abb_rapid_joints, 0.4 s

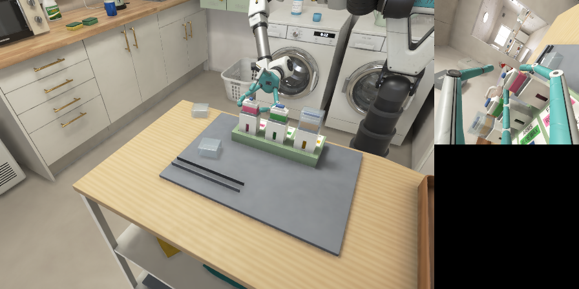R joints 49 94 -103 123 -78 -58 -30, 502 -373 168, 100 8 2, 2 2 -100, 70, tips 0 -41 200, 36 20 199, -36 20 200. Torso joints 357. Base. Camera 1164 -42 601, -63 -44 -64, -56 83 -3
MoveAbsJ [49.5,94.3,-102.7,122.5,-77.7,-58.2,-30.2], vmax, fine, tool0;
g_MoveTo 69.7;
Set_thumb [0.0,-41.1,199.8];
Set_index [36.0,20.4,199.4];
Set_middle [-36.2,19.8,199.5];
Set_torso [357.1];
Set_base [0.0,0.0,0.0];

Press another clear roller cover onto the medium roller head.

MoveAbsJ [48.3,101.0,-103.3,127.7,-78.7,-59.5,-29.4], vmax, fine, tool0;
g_MoveTo 80.1;
Set_thumb [0.0,-48.1,199.8];
Set_index [41.5,24.0,199.3];
Set_middle [-41.5,23.8,199.5];
Set_base [-0.1,0.1,0.0];
